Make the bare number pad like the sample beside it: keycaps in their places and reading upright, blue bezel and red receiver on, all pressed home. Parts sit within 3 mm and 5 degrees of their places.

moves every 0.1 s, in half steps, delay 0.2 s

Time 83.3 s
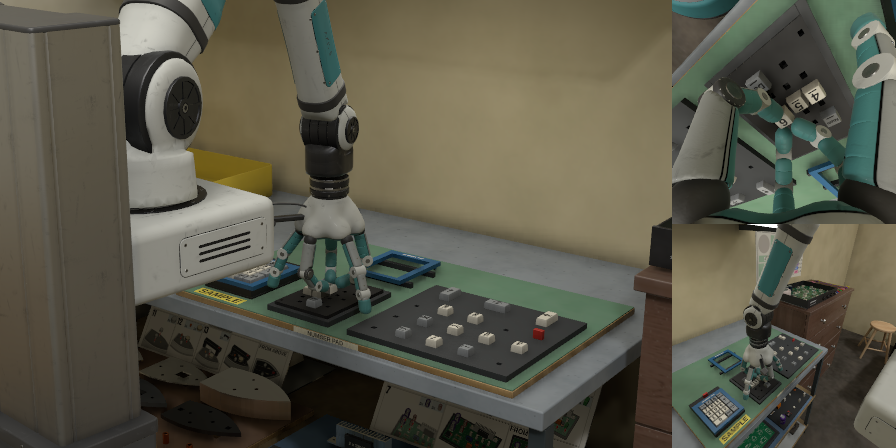C518 R498657652500600500562500578015t500485633i589471645m509512633r490513633l411471645e475505607

R500506496
R500510496
R498514495
R498518495
R498518495
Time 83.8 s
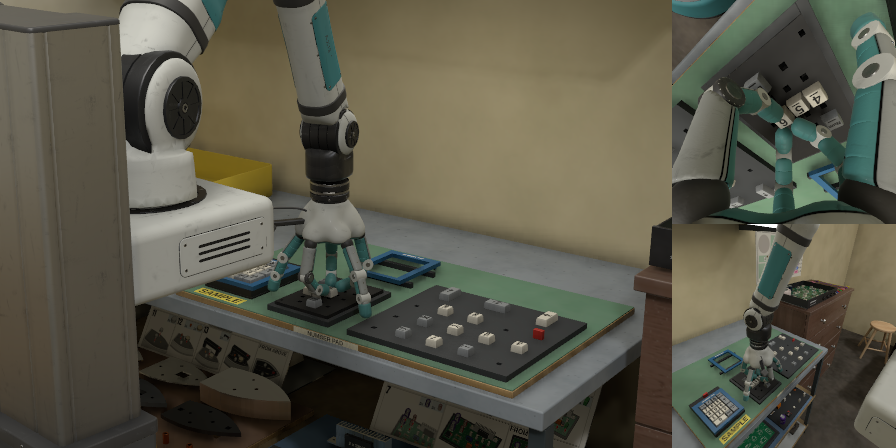C518 R498658652500600501562499578015t500485633i589471645m509513633r490513633l411471645e475506608

R498514495
hold
hold
R500506496t500504497m497496497r503496497
R499500497t500501500m500499500r500499500
R499498497t500499500m500501500r500501500
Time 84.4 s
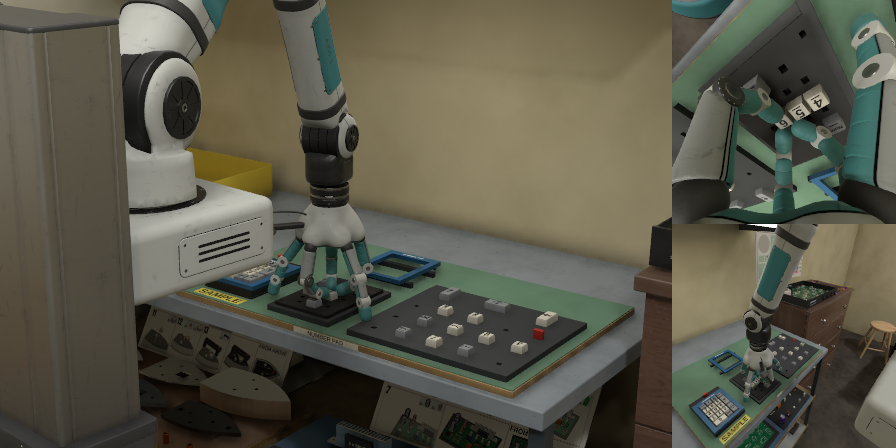C518 R498659652500600500562500578015t500485632i589471645m509513633r490513633l411471645e476507608

Rm501501500r499501500
Rt500498500m501502500r499502500
Rt500498500
Rt500498500m501501500
Rt500498500
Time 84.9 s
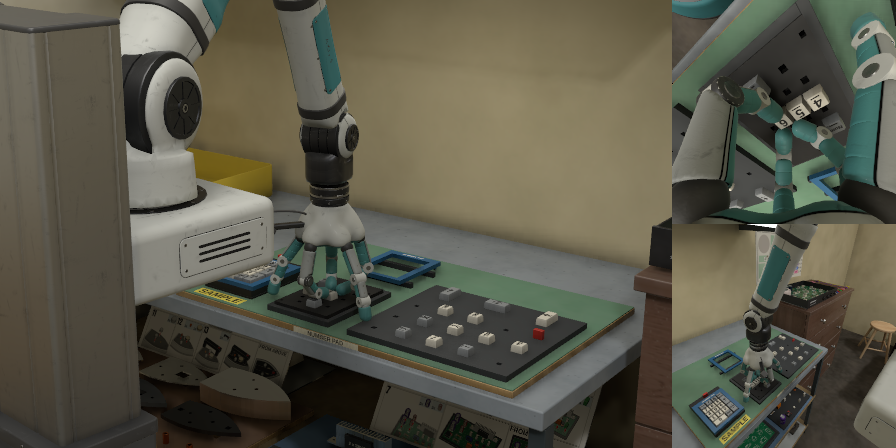C518 R498659652500600500562500578018t500484632i589471645m510514633r489514633l411471645e476507608

hold
R502494496t500498501
R501488498
R501484498t500500501i504499498l496499498
R502482496500498500500i513496492r500500499l486496492
R512476488499490502500i516495490l484495491
R526472479500482500500i515495490l485495490
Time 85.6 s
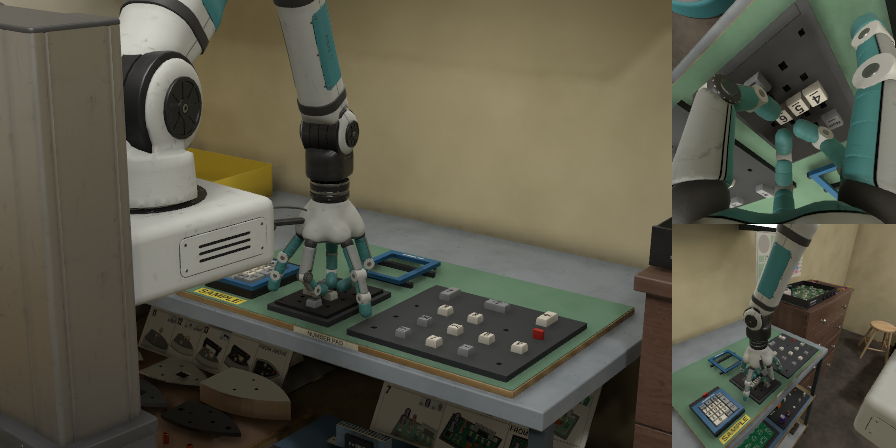C518 R498657652500600500562500578020t500481632i590471645m510515633r489515634l410471645e475505607

R548476464500468500500i511496492l489496491
R567482448500454500500i508497493l492498493
R583490437500442500500i505498495
R590496429500436500500i503499497
R596498427498434499500l499499499
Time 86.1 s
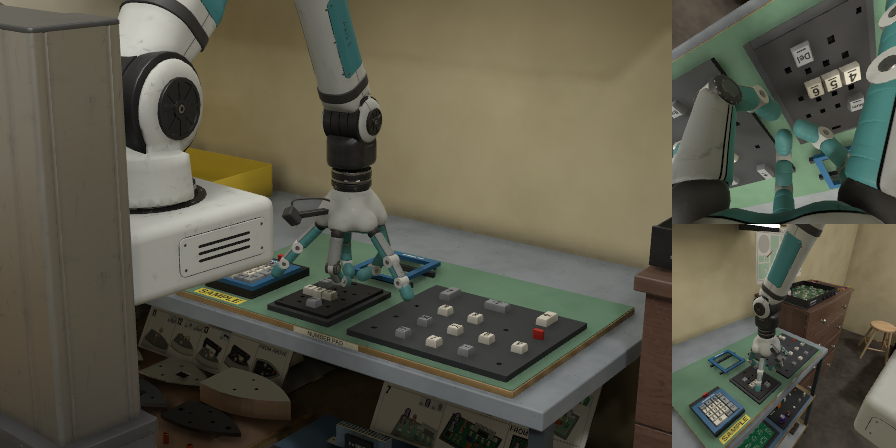C518 R508652644500600500541500591020t500482633i609464632m510515633r489515633l390464632e479501600

R596498425499432497500i501500499l499499499
R596500427501432498500
R596500425501432498500
R596500425499432497500i501500500
R593500428498434499500
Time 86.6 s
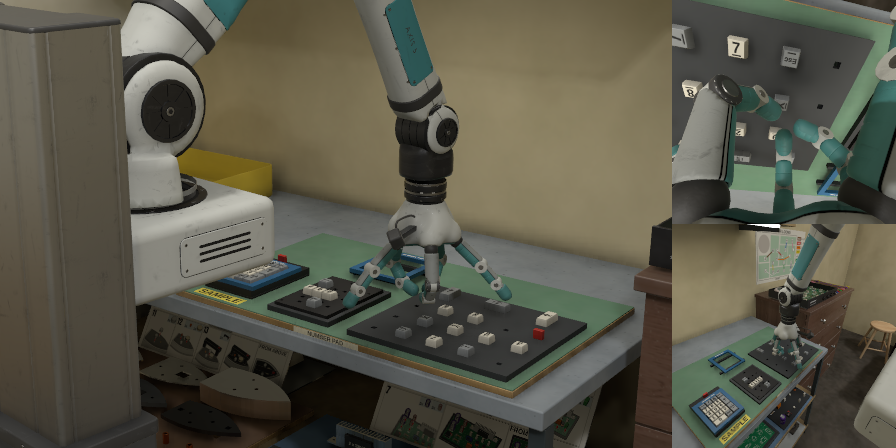C518 R534651625499600501480499598020t500482633i612464629m510515633r489515633l387463629e493502589

R585500436498440499500
R576500443499448497500
R555500458499460497500
R532500475499474497500
R515498489501488498500
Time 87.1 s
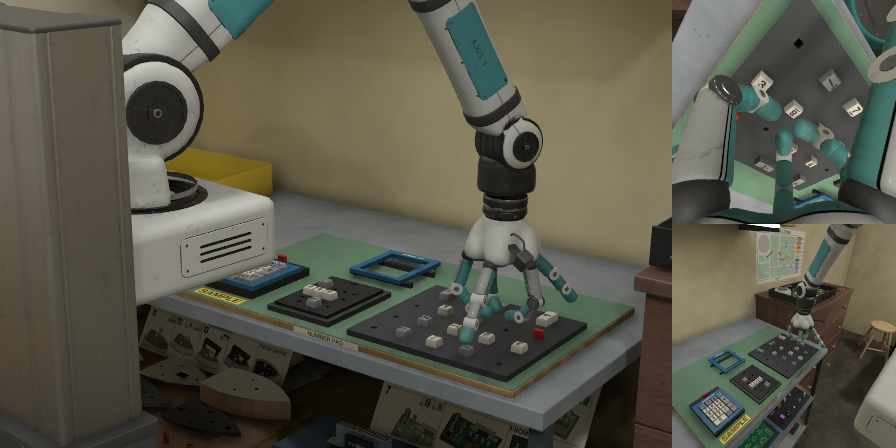C518 R558652607499600500429499571020t500482633i613463629m510515633r489515633l387463629e505507579

R502498496500498500500
hold
hold
hold
hold
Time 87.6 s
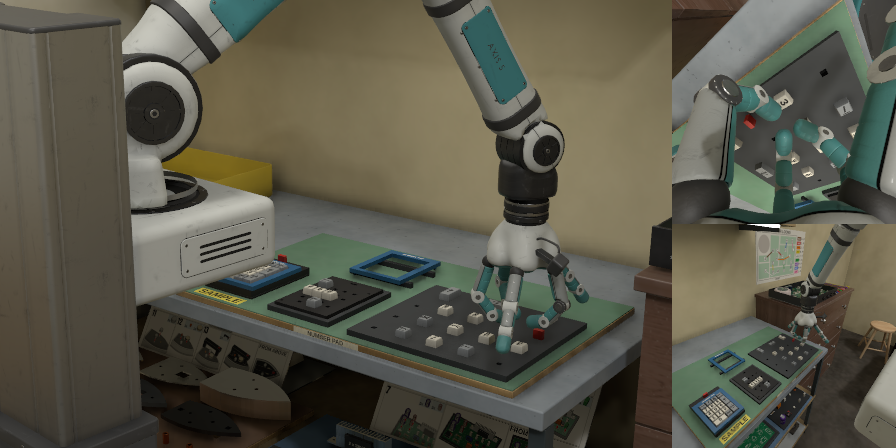C518 R563652604500600500421500562020t500482633i613463629m510515633r489515633l387463629e507508577

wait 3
R498510499
R498520499
R498524499
R500524500
R498522499
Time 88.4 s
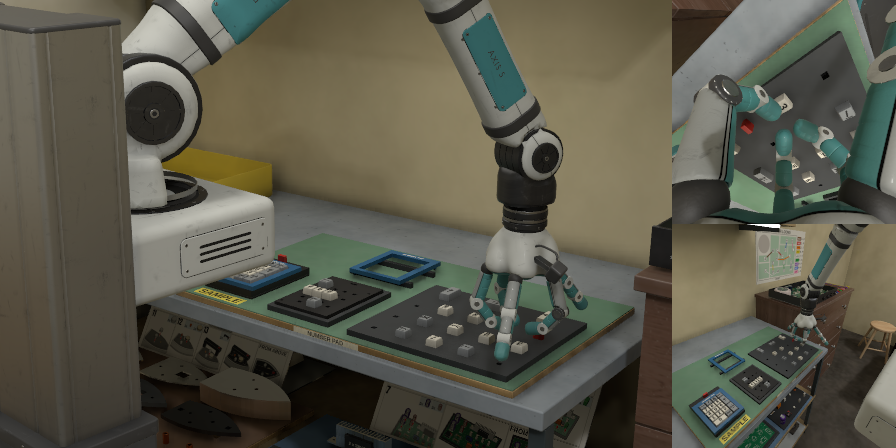C518 R562655604500600500421500562020t500482633i613463629m510515633r489515633l387463629e508509578

R498518499
R498512499
R499508497
hold
hold
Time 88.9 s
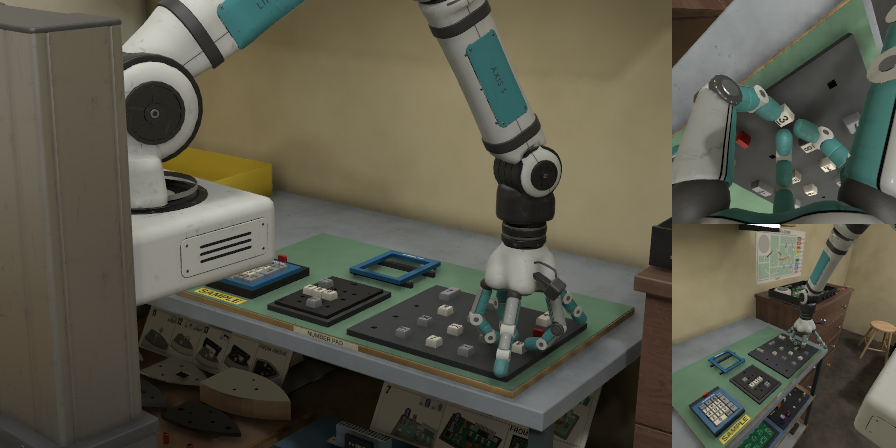C518 R562660604500600500421500562020t500482633i613463629m510515633r489515633l387463629e510513579

Rt500502500m499498500r501499500
Rt500505500m497495500r503496500
Rt500505500
Rt500505500m497495500r503496500
Rt500502498m499498497r501499498l501500501
Rt500504496i498501502m497496495r502497496l504501503
